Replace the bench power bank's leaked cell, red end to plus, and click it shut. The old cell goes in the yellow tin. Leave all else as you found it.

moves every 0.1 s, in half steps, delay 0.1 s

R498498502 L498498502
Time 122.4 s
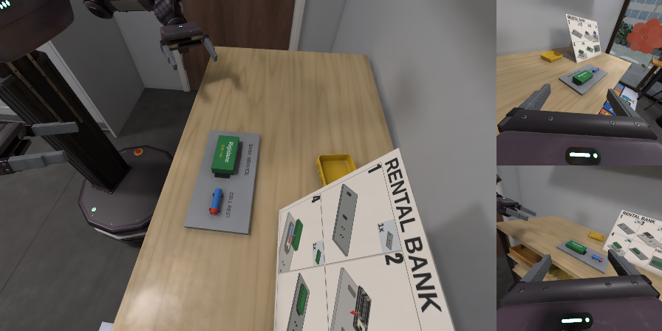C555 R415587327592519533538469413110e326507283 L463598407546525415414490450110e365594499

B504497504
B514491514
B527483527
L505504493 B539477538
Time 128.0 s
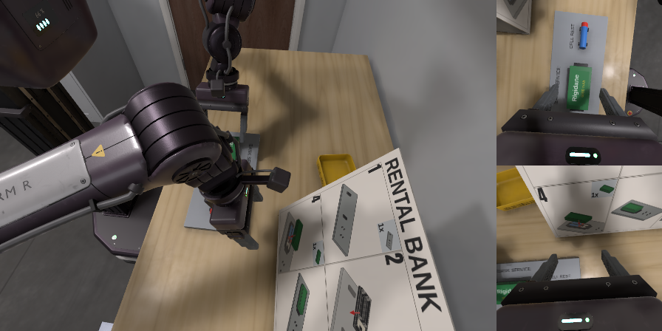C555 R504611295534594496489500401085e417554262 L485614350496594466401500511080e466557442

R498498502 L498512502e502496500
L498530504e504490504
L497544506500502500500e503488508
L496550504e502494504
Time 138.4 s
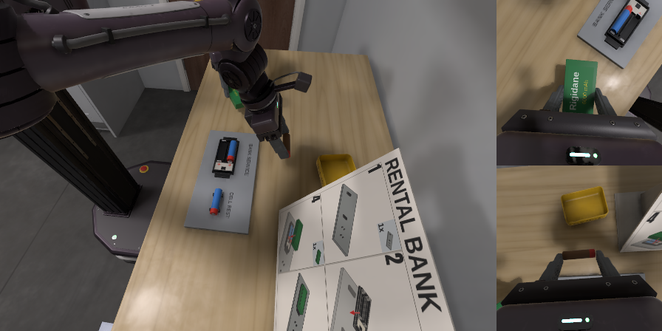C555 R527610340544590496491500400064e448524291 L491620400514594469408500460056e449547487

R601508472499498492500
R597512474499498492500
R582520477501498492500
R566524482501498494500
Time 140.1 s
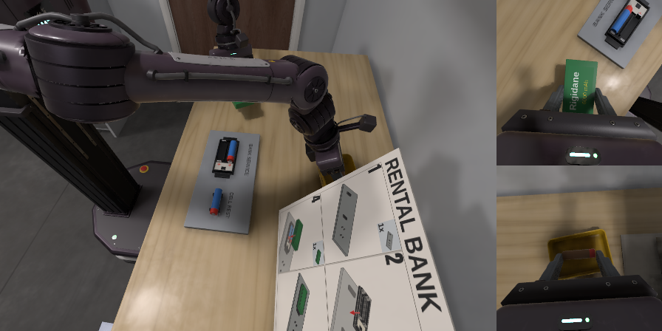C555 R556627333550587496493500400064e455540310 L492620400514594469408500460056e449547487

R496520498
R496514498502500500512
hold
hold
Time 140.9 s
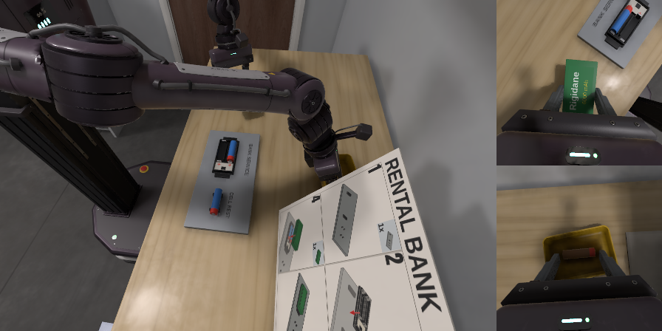C555 R557631333550587497493500400076e455543312 L492620400514594469408500460056e449547487

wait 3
R494498499
hold
R494498497
hold
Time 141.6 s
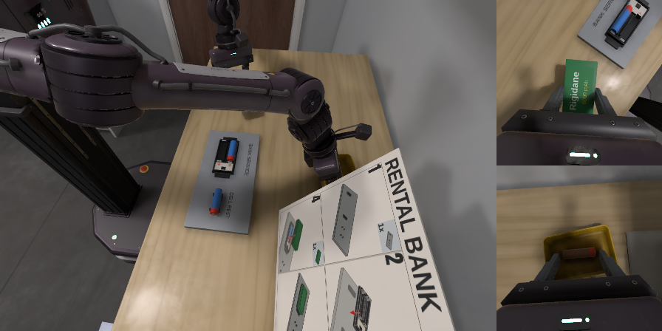C555 R556631333550587497493500400076e455543311 L492620400514594469408500460056e449547487

hold
R496480500
R494460499
R492436497
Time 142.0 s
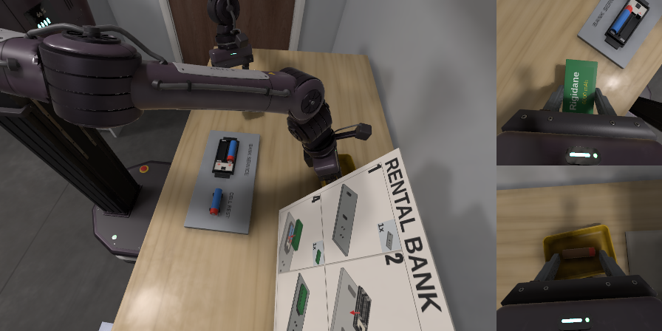C555 R556628333550587497493500400076e455540309 L492620400514594469408500460056e449547487

R486420499
R466418501500502502500
R442430501500502504506
R420456501499502506500
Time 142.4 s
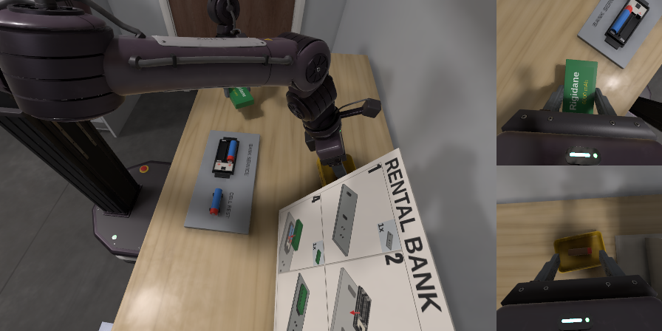C555 R551612333549587496492500400076e453529300 L492620400514594469408500460056e449547487

R403484502501502508500e475474446
R398500495501500508500
R397506485501500508500
R398506477501502510500
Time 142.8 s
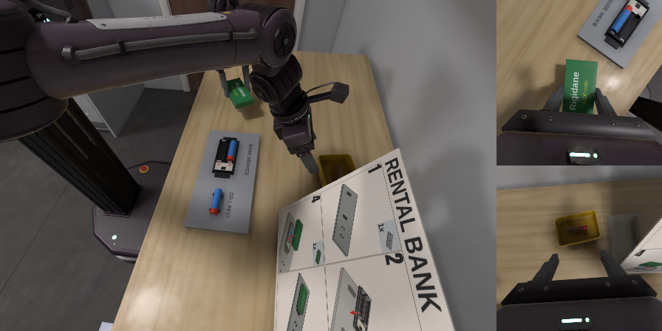C555 R531608333545589496492500400082e445525285 L491620400514594469408500460056e449547487

R400506471501502510500
R400506467501502508500
R401508465501502508500
R403508464501502510500 L498498500
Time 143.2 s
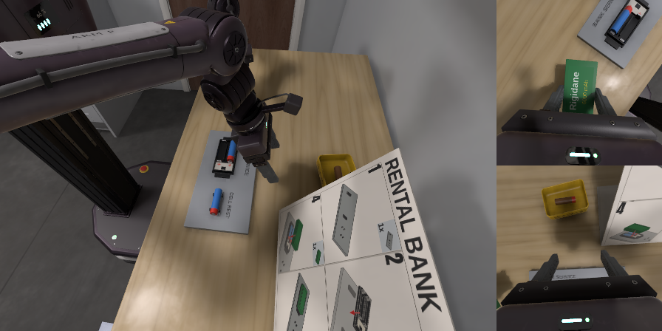C555 R512609327540591497490500400082e438524276 L492620400514594469408500460056e449547487

R405510462499502510500e453500458
R407516462499502508500e447500457
R411524466501502506500
R428530474
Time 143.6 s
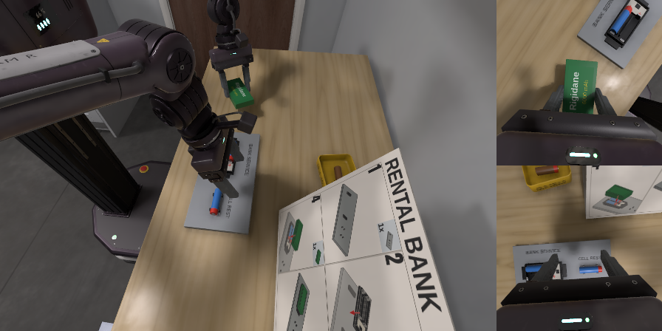C555 R489612318534594496489500401082e422525262 L492619400514594469408500460056e449547487

R447532481500500504500
R469530489
R486522495
R496512500
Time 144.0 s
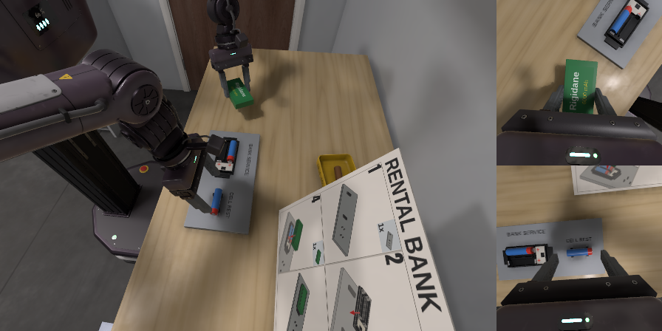C555 R480618315533594496489500401082e418528259 L491619400514594469408500460056e449547487

hold
R498500500
hold
hold
hold
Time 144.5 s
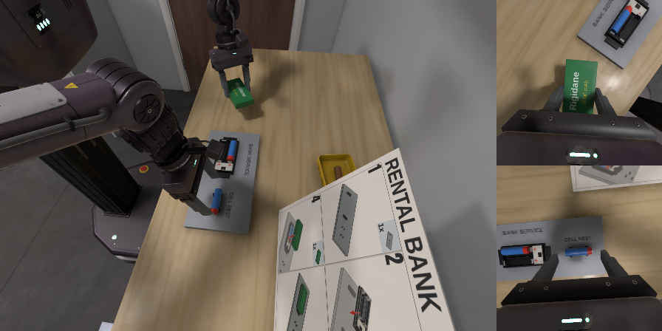C555 R479620315532595496489500401082e418529259 L492619400514594469408500460056e449547487

hold
R500498502
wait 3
R500512502500500500494
R502526504
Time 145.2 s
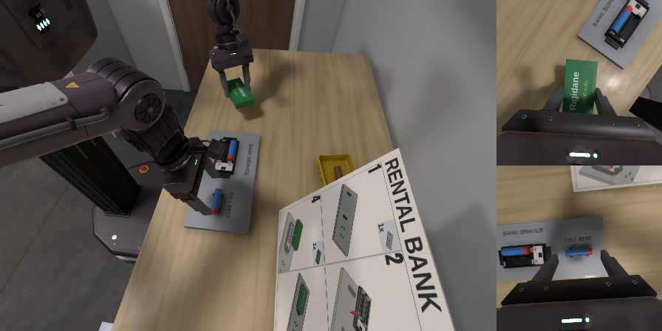C555 R480620315532595496489500401082e419529260 L492619400514594469408500460056e449547487

R500532504
R500528502
R498522500
R496516502
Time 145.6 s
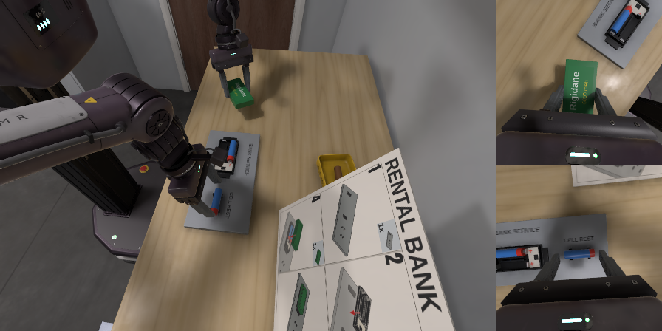C555 R480627315532595496489500401076e420532260 L492619400514594469408500460056e449547487

R498508502
hold
hold
R498498500500500500491
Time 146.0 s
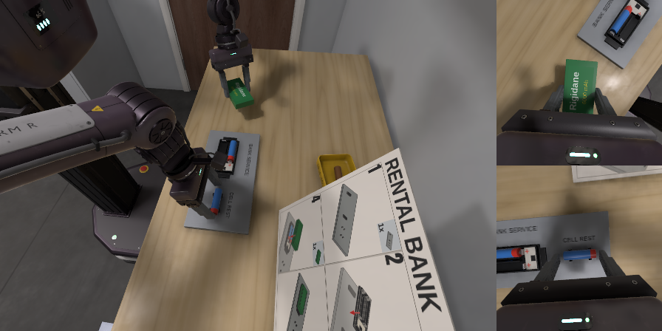C555 R480629315532595496489500401076e421533261 L492619400514594469408500460056e449547487

hold
hold
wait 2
R498498500500500500491
hold
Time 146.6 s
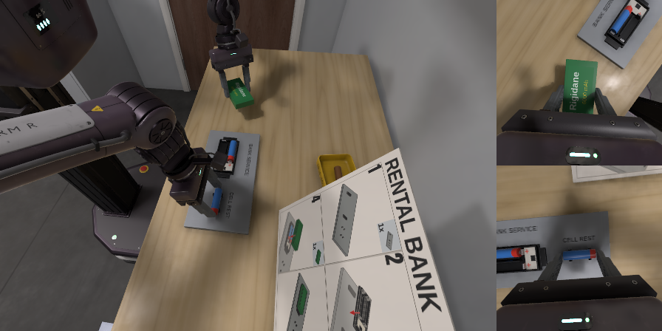C555 R480629315532595496489500401064e421533261 L492619400514594469408500460056e449547487

hold
hold
R498498502500500500491
hold
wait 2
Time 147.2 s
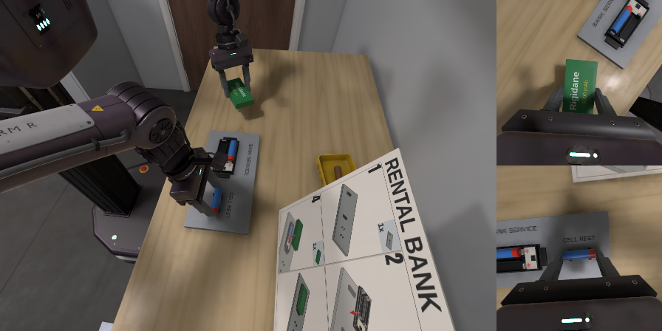C555 R480629315532595496489500401064e421533261 L492619400514594469408500460056e449547487

R498486500
R498472500
R500456504
R499446514498500500500e513474509
